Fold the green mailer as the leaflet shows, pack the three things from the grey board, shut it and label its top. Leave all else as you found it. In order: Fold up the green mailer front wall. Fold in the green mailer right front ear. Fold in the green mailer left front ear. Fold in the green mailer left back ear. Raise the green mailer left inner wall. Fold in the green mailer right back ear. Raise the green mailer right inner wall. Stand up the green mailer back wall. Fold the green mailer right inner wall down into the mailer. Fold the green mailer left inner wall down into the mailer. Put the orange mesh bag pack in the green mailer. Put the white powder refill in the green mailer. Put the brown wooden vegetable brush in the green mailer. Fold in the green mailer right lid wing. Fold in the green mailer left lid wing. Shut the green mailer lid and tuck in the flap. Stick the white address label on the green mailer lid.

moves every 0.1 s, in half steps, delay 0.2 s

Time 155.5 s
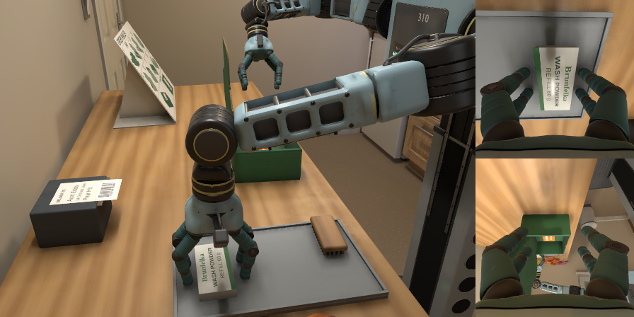C526 R513575527504582443600500507078t519453631i519547632m481547632r481453631e574529601 L485604370497600500401497485066t519539631i519458631m481458631r481541631e562533377

Lt500498499i500506499m500505499r500495499
Lt500494498i500512498m500511498r500490498
Lt500491499i500515498m500515498r500487498
hold
Lt500492499i500514498m500513498
hold
Lr500488498
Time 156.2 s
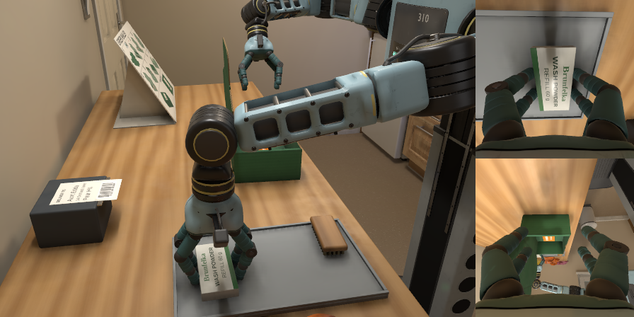C526 R513575527504582443600500507078t519453631i519547632m481547632r481453631e574529601 L485604370497600499401497485050t519531631i519466631m481466631r481532631e562533377

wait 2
L503478501
L503452501
L505420504e509458492
L510404512e514450489
L527414539500502500500e525448477
L542440570
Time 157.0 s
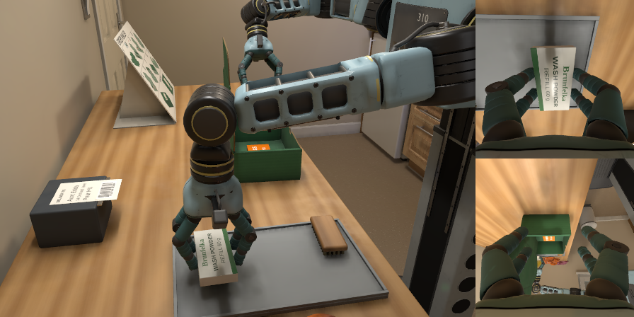C526 R513575526504582443600500507078t519453631i519547632m481547632r481453631e574529601 L485595370496600499401496485050t519531631i519466631m481466631r481532631e563529376

L554466592500504500500
L557482601
L559490604
L561494603502502499500
L562494605
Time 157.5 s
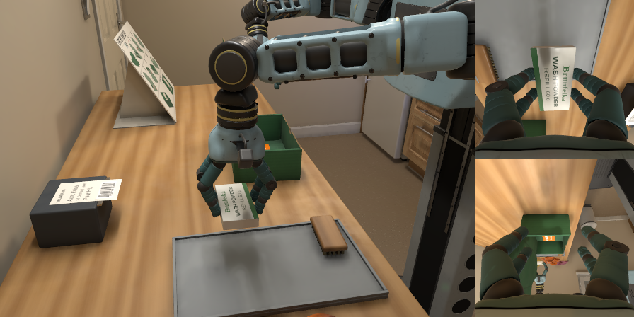C526 R513575527504582443600500507078t519453631i519547632m481547632r481453631e574529601 L495584387495600499401495487050t519531631i519466631m481466631r481532631e571520369

L559494604503504498500
L557492608
L551492610
L539492613502502499500e468480535
L524494615e456482547
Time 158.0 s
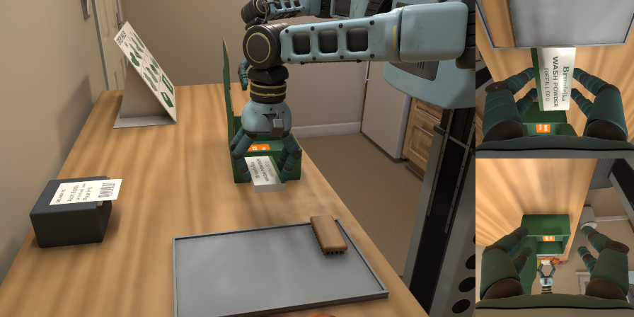C526 R513575527504582443600500507078t519453631i519547632m481547632r481453631e574529601 L508582411496600499401496489050t519531631i519466631m481466631r481532631e573517368

L511496618502504499500
L502496619
L500500619502504499500
L497502618
L495502619
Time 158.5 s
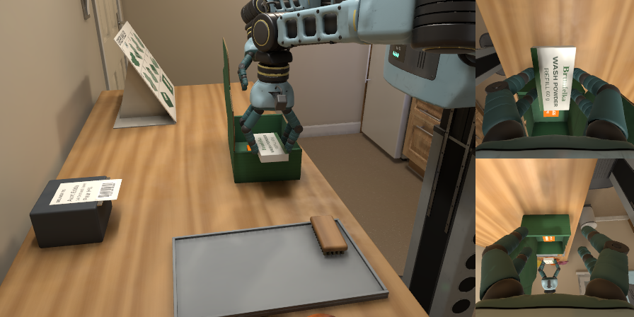C526 R513575527504582443600500507078t519453631i519547632m481547632r481453631e574529601 L511581437496600499401496491050t519531631i519466631m481466631r481532631e564514378

L494502617501502502500
L494504617501504502500
L494504610
L496502576
L499500536
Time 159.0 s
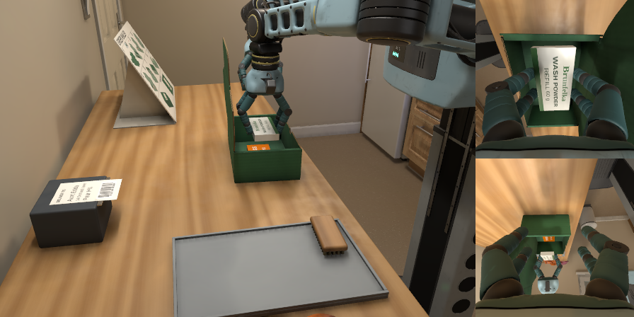C526 R513575527504582443600500507078t519453631i519547632m481547632r481453631e574529601 L510582465497600499400497493050t519531631i519466631m481466631r481532631e553514399

hold
hold
hold
hold
hold
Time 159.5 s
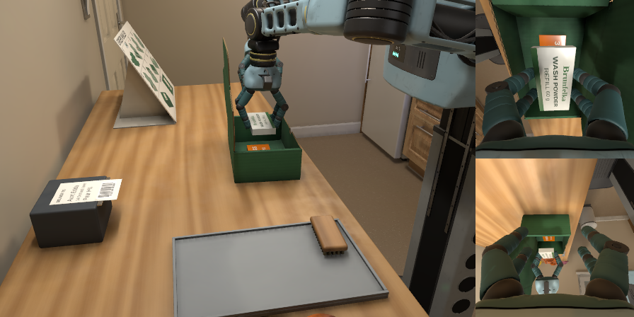C526 R513575526504582443600500507078t519453631i519547632m481547632r481453631e574529601 L509583472496600500400496493050t519531631i519466631m481466631r481532631e550515407

L503530498
L505560497e494522506
L505580497
L503580498
L504566500
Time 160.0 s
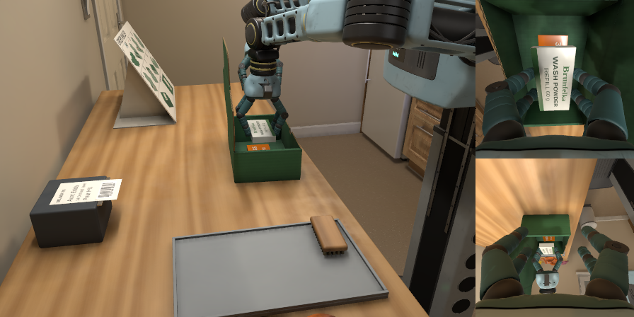C526 R513575527504582443600500507078t519453631i519547632m481547632r481453631e574529601 L509589472496600500400496493050t519531631i519466631m481466631r481532631e550517407

L504548500
L503528498
L503516498t500494499i500510499m500509499r500491499
Lt500498500i500503500m500503500r500497500
Lt500501500i500499500m500499500r500501500
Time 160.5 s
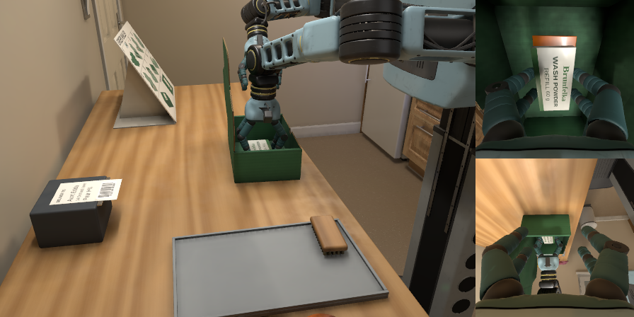C526 R513575527504582443600500507078t519453631i519547632m481547632r481453631e574529601 L509602472496600500400496493050t519531631i519466631m481466631r481532631e548523409

Lt500503500i500497500m500497500r500503500
Lt500505500i500495500m500495500r500505500
Lt500507500i500494500m500494500r500506500
Lt500505500i500497500m500497500r500504500
Li500499500
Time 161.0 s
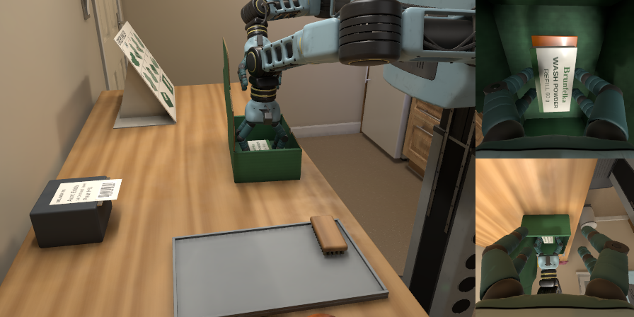C526 R513575527504582443600500507078t519453631i519547632m481547632r481453631e574529601 L509603472496600500400496493057t519536631i519462631m481463631r481536631e548524409

L501496497t500503500i500499500m500498500r500503500
L501480497
L502460499
L503426498i500499500
L503404493t500499500i500501500m500501500r500499500
L509402473r500499500
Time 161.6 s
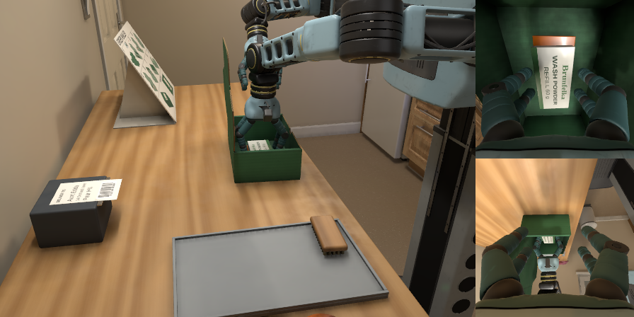C526 R513575527504582443600500507078t519453631i519547632m481547632r481453631e574529601 L509599472496600500400496493066t519541631i519459631m481459631r481541631e549523408

L516422443i500501500
L521454411501502497500
L526480388
L529496377
L532502375498500497500
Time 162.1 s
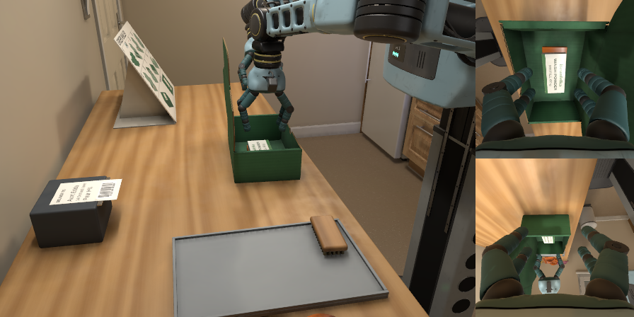C526 R513575527504582443600500507078t519453631i519547632m481547632r481453631e574529601 L511581463496600500400496493065t519541631i519460631m481460631r481540631e553514398

L535504376e561500409
L539506378e568502414
L541506379e575508417
L544510379500502496500e580516421
R502498499 L544514379e583520429
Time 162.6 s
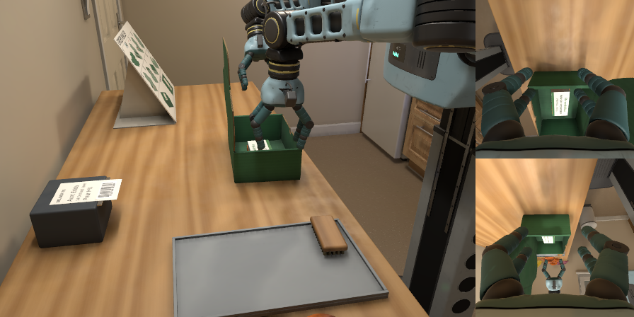C526 R513575527504582443600500507078t519453631i519547632m481547632r481453631e574529601 L518581436497600500400497494065t519541631i519460631m481460631r481540631e566513376

L541524379e585526436
L538528381e583528447
L535532380
L534534381499500498500
L532532387
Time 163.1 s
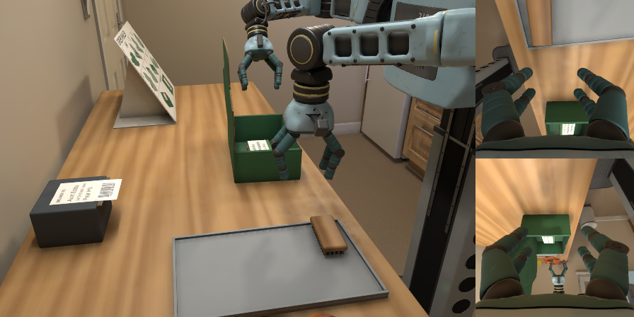C526 R513575527504582443600500507078t519453631i519547632m481547632r481453631e574529601 L527585409499600501400499495065t519541631i519460631m481460631r481540631e585518360

L523524421
L513512461
hold
L502500499499500498500
hold
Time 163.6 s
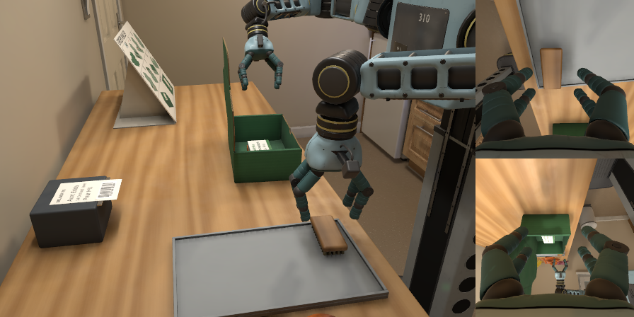C526 R513575526504582443600500507078t519453631i519547632m481547632r481453631e574529601 L532590389499600501400499495065t519541631i519460631m481460631r481540631e600524353

hold
L507522503
L508544505
L508558505
L506556501
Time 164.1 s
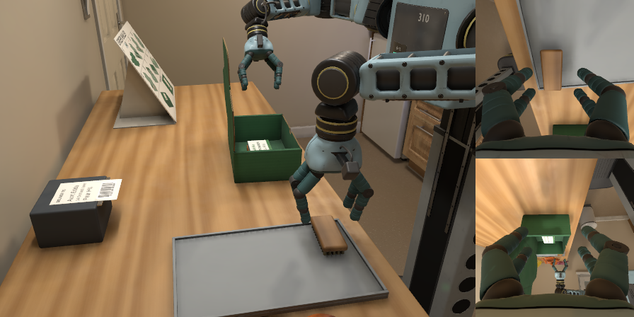C526 R513575527504582443600500507078t519453631i519547632m481547632r481453631e574529601 L532592389500600500400500495065t519541631i519460631m481460631r481540631e600524353

L503540501
L503520501
L503506501
hold
hold
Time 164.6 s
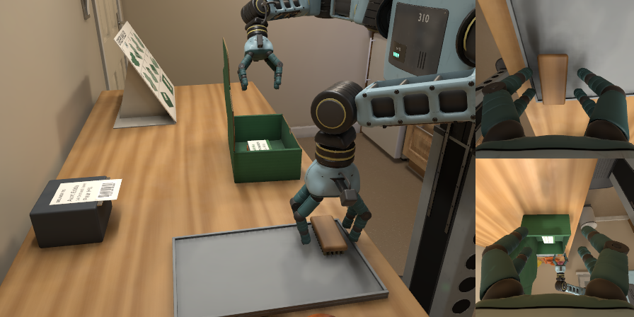C526 R513575527504582443600500507078t519453631i519547632m481547632r481453631e574529601 L533602389500600500400500495065t519541631i519460631m481460631r481540631e598527354

Lt500488500i500512500m500512500r500488500
hold
Lt500488500i500512500m500512500r500488500
Lt500492500i500508500m500508500r500492500
Lt500496500i500506499m500506499r500494499
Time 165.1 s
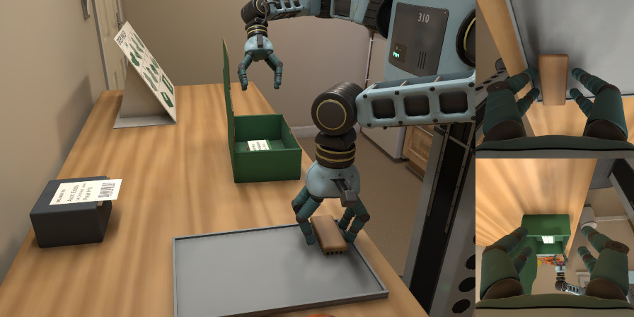C526 R513575527504582443600500507078t519453631i519547632m481547632r481453631e574529601 L533602389500600500400500495046t519531631i519469631m481469631r481531631e598527354

Lt500494499i500511498m500511498r500489498
Lt500491498i500516496m500515496r500485496
Lt500491497i500515496
hold
hold
hold
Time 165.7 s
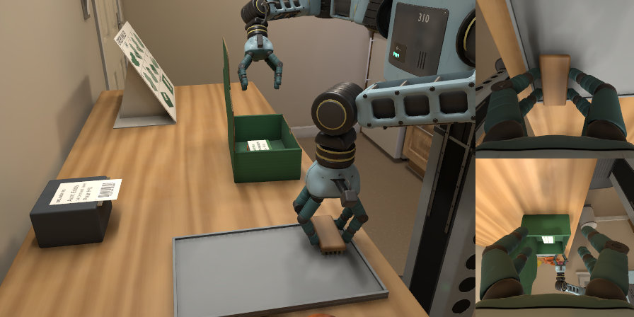C526 R513575527504582443600500507078t519453631i519547632m481547632r481453631e574529601 L533602389500600500400500495037t519526631i519473631m481474631r481527631e598527354

L503478501
L503454501
L500422504e507476500
L497406514
L489416542
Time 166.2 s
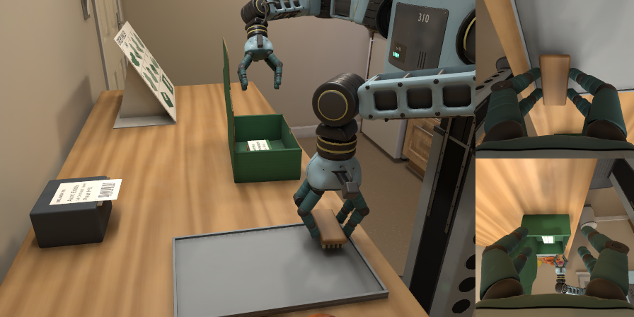C526 R513575527504582443600500507078t519453631i519547632m481547632r481453631e574529601 L533597389500600500400500495037t519526630i519473631m481473631r481527631e599526353

L480442577
L473468600
L470484609
L468492613
L468494613500498500500
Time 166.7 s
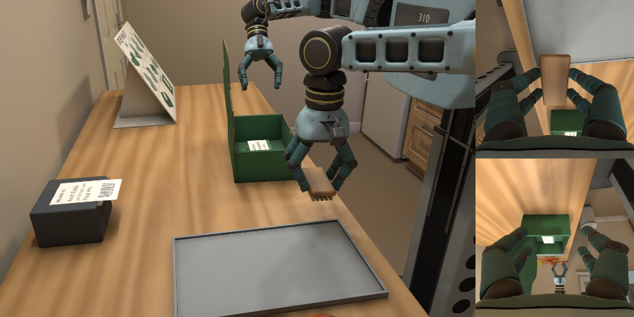C526 R513575527504582443600500507078t519453631i519547632m481547632r481453631e574529601 L529583403500600500400500495037t519526630i519473631m481474631r481527631e592520357

L465494612e412476566
L462494612e416480573
L461496610e420486579
L464498611e428490581
L468500613
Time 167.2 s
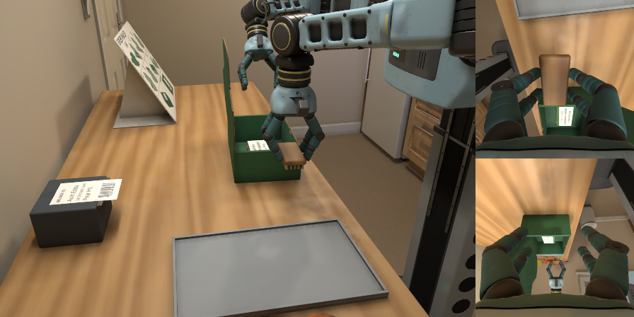C526 R513575527504582443600500507078t519453631i519547632m481547632r481453631e574529601 L521581429500600499400500494037t519526630i519473631m481474631r481527631e572514370

L473502614
L475504613
L478504614
L478504614504498502500
L481506607
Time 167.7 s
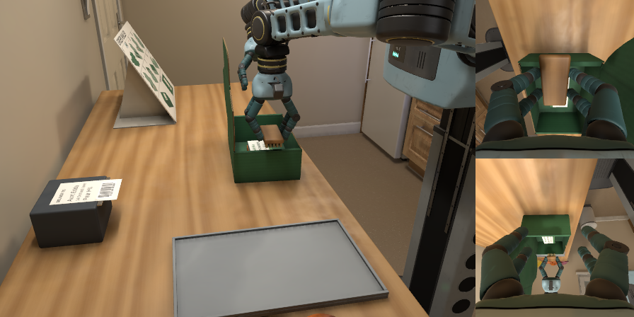C526 R513575527504582443600500507078t519453631i519547632m481547632r481453631e574529601 L513582454501600499400501494037t519526630i519473631m481474631r481527631e556513390

L487504572
L494502535501500502500
hold
hold
hold
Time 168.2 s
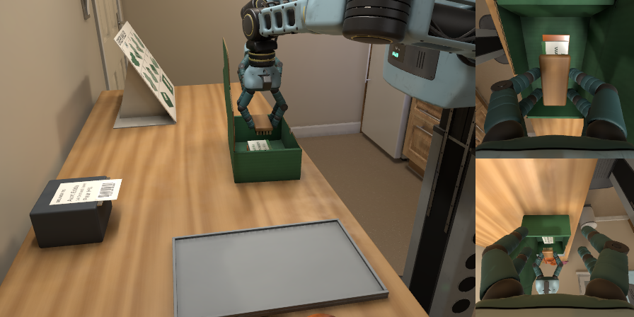C526 R513575527504582443600500507078t519453631i519547632m481547632r481453631e574529601 L510583472500600500400500493037t519526630i519473631m481474631r481527631e550515407

hold
hold
L503534498
L503564498
L503570498
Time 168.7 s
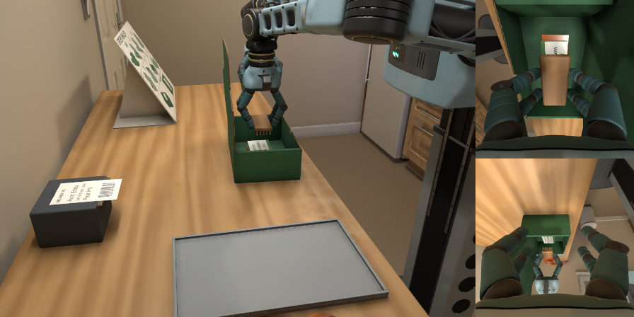C526 R513575527504582443600500507078t519453631i519547632m481547632r481453631e574529601 L510583472500600500400500493037t519526630i519473631m481474631r481527631e550515408

L501550497
L503530498
L503516498t500494499i500510497m500510497r500490497
Lt500498499i500504499m500503499r500496499
Lt500501500i500499500m500499500r500501500
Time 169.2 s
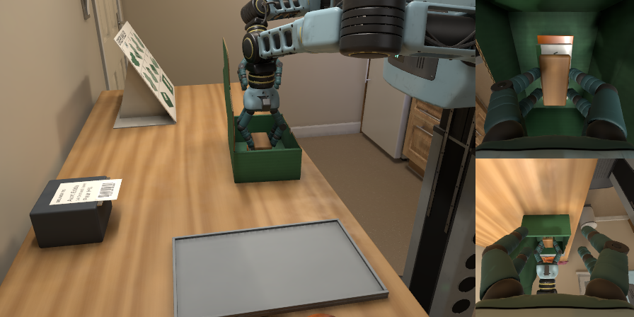C526 R513575527504582443600500507078t519453631i519547632m481547632r481453631e574529601 L510595472500600500400500493037t519526630i519473631m481473631r481527631e549521408

Lt500503500i500497500m500497500r500503500
Lt500505500i500495500m500495500r500505500
Lt500506500i500494500m500494500r500506500
Lt500504501i500496500m500496500
Lr500503500
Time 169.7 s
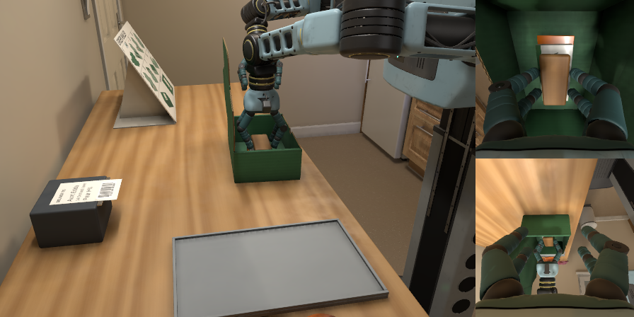C526 R513575527504582443600500507078t519453631i519547632m481547632r481453631e574529601 L510596472500600500400500493045t519530630i519469631m481470631r481530631e549522408

Lt500506500i500494500m500494500r500506500
Lt500507500i500493500m500493500r500507500
Lt500506500r500506500
hold
R497500499498500501500t500505500i500496500m500496500r500505500 L503500501t500504500i500496500m500495500r500504500
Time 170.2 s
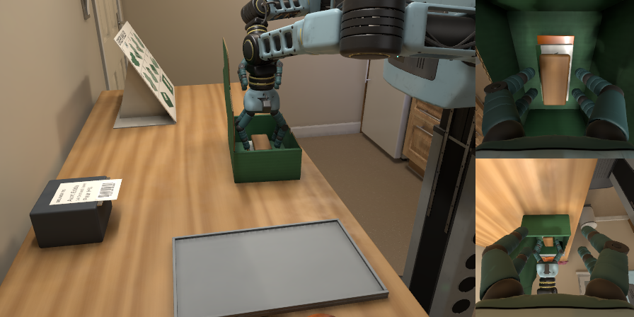C526 R513575527504582443600500507078t519453631i519547632m481547632r481453631e574529601 L510596472500600500400500493060t519538631i519462631m481462631r481538631e549521408

R460502504493498507500t500512500i500490500m500490500r500511500 L502502511i500496500
R419504511485498514500i500490500m500489500 L502506522r500503500
R390504510481498519500t500505500i500489500m500489500r500510500 L500518519
R381502507481498522500t500504500i500496500m500496500r500505500e439494468 L502532511
R380498501482498523500i500496500m500496500r500504500e433494462 L503544501
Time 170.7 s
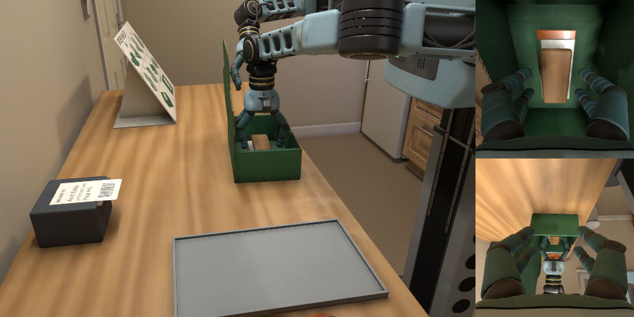C526 R504575528501579438600505508059t519464631i519539632m481538632r481462632e571528600 L510597474500600500400500493070t519543631i519457631m481457631r481542631e548522410

R381494492482500523500t500504499i500496499m500496499r500504499e432498456 L505548497
R386492478482500523500t500508499i500488498m500488498r500511498 L503540498
R398490458479500523500t500501500i500498500m500499500r500501500 L503528498
R436488429479498523500i500501500r500498500 L502516499
R475488409481500522500 L502518499
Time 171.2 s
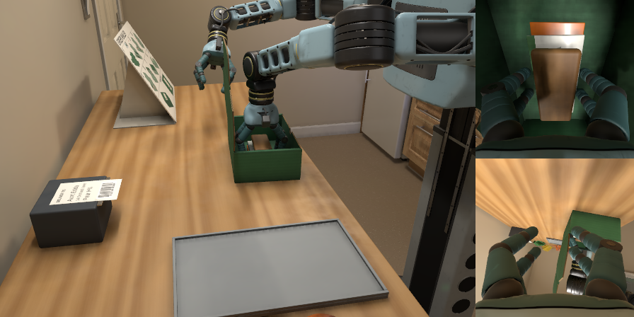C526 R476575526491568427597522509044t519470631i519530631m481529631r481471631e556528591 L510606475500600500400500493070t519543631i519457631m481457631r481543631e548527412

R498492426486500516500t500498500m500503500
Li500500501m500500501
R500498488
Lt500500501
Lr500501501
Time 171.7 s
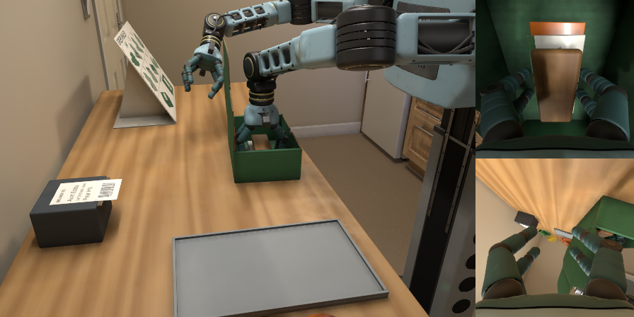C526 R471573513485558420594534507050t519467631i519533631m481533631r481467631e550531585 L510606475500600500400500493070t519543631i519457631m481457631r481543631e548527413

hold
hold
R498500497
hold
R498500497
Lm500500501
